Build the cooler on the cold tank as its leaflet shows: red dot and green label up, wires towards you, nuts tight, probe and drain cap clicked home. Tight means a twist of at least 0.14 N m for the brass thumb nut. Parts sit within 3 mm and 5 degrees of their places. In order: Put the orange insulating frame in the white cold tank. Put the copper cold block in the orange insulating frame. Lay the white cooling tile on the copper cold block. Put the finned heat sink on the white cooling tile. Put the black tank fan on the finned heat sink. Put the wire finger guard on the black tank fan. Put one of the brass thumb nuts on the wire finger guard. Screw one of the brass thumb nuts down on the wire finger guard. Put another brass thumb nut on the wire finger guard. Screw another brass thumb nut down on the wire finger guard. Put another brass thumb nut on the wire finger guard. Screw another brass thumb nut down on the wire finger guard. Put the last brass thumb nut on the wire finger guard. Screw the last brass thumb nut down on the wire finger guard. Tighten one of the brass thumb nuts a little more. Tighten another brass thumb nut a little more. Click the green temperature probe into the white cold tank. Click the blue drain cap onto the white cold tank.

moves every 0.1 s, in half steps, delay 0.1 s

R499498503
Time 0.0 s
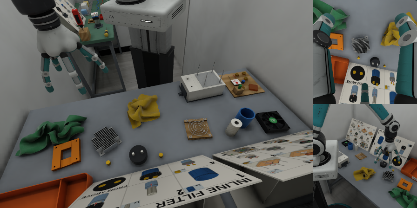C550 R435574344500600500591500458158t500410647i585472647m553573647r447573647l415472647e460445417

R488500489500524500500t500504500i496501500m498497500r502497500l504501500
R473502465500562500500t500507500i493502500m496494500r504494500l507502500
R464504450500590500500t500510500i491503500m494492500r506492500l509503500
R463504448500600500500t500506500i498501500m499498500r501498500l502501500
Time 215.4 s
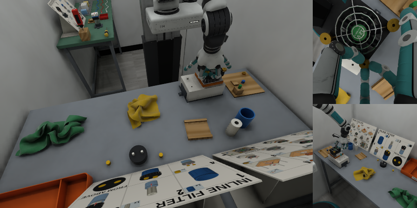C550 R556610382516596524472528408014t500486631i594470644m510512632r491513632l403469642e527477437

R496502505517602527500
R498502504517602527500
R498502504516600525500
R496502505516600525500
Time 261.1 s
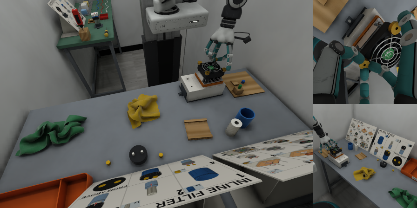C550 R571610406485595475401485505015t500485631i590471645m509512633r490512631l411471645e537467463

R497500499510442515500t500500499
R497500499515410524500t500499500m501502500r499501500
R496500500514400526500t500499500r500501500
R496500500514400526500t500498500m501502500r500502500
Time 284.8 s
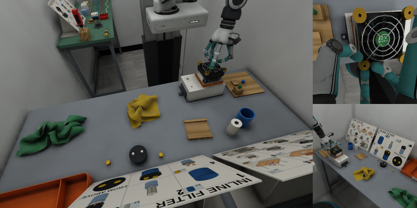C550 R571611406484596475417501556023t500481632i612463629m511516633r489516632l388464630e538468463

Rm497496500
Rt500504500m497496500r503496500
R497498499500502500500t500501499m500500499r501499499
Rt500503497i498501502m499498497r502497497l503501503
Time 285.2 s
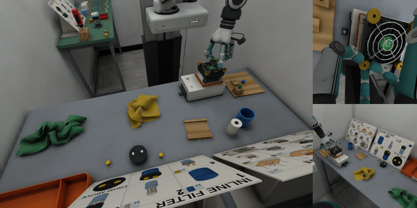C550 R571610406485595475413499549016t500484633i612463629m509513633r490514633l388464630e537468463

Rt500506495i495502505m497496496r503495495l506502505
R497498502498510497500t500506495i493503506m497496496l506502505
R497498502493546488500t500506496i493502506m497496497r504495496l506502505
R498498501488580477500i494502505l506502505
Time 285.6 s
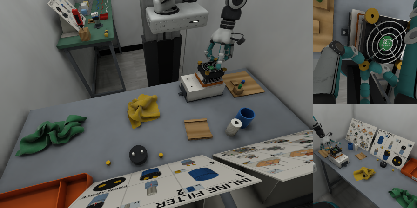C550 R570611406484595475421503561015t500485632i606466635m509512631r490513632l394466635e538468463

R498498501486596474500i494502505l506502504
R498498501483600473500l506502504
R497498499483602473500l507502504
R497498499483602473500r502494497l507502504
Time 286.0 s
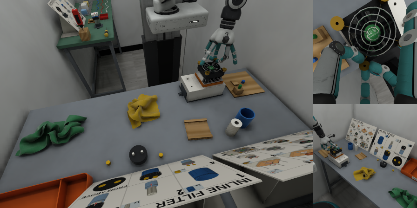C550 R570611406485595475484523596015t500485633i601467640m510512631r491514632l401468640e537468463

R497498499485600472500l507502504
R499498498485600472500t500507495m497498499l507502504
R499498498483600473500
R499498498484600475500
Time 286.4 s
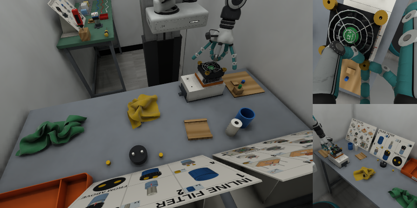C550 R570611406485596475556529577015t500485633i600468640m509512631r491514632l409470644e537468463

R499498498486600474500
R498498497485602472500
R496500498483602473500
R497500499483602473500
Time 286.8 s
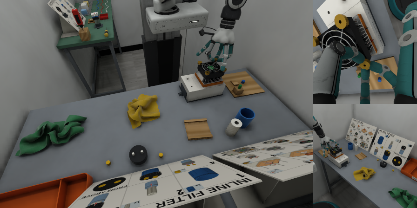C550 R570611406485596475597519514015t500485633i600468640m511512631r491514632l410471645e537468463

R499500498484600475500t500506494m495499499
R498498497486600474500
R498498497485600472500
R498498497483602473500
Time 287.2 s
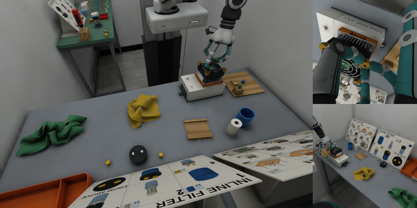C550 R570611406485596475582498443015t500486632i600468640m511512631r491513632l410471645e537468463

R497498499483602473500m493499499
R499500498485602472500
R498500497485600472500
R499500498483600473500
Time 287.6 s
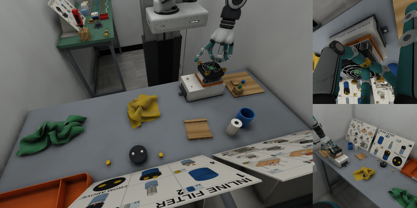C550 R570611406485596475520478405014t500486631i600468640m510513633r492512631l410471645e537468463

R499500498483602473500
R498500497485602472500t500505497m493497496
R498500497485600472500
R498500497485600472500
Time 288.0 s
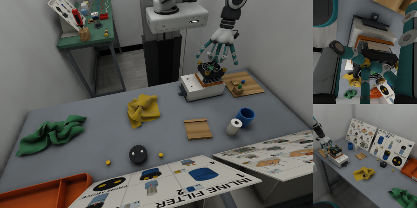C550 R570611407485595475447470421014t500485631i600468640m509514633r493513631l410471645e537468463

R498500497485602472500
R500500496485602472500m496495495r499496498
R500500496484602475500
R497500495486590478500t500504498m498497497r499497499
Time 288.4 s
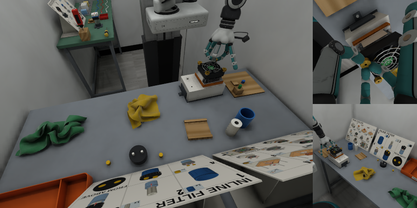C550 R571610407485596475404480482015t500485631i600468640m508513632r493513631l410471645e537468463

R497500495491552486500t500501499m499500500r500499500
R497500499499504498500t500499500m500501501r501499500
R497500502507454512500m501502501r500499499
R497500502513420520500t500499500m501502501r499499500
